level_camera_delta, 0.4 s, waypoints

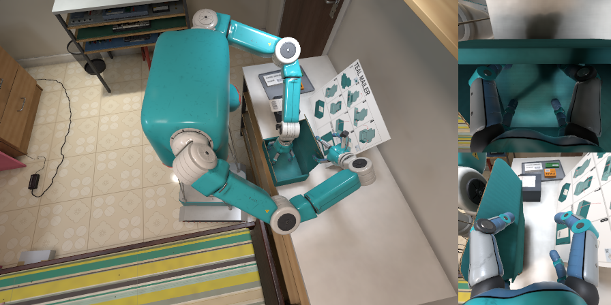R 373 811 449, -18 60 78, 76 59 -28, 84, tips 0 -49 123, 48 0 123, 0 48 123, -61 0 122. L 231 999 505, 0 100 -1, 55 1 83, 93, tips 0 53 123, 53 0 123, 0 -53 123, -53 0 123. Base. Camera 1014, -1 89 46, 100 1 0

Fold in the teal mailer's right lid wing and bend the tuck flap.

R490505493521483476492t500502500i495500500m500495500r513500502 L500512502500500500501t500500500i498500501m500500500r495500501 B500500500
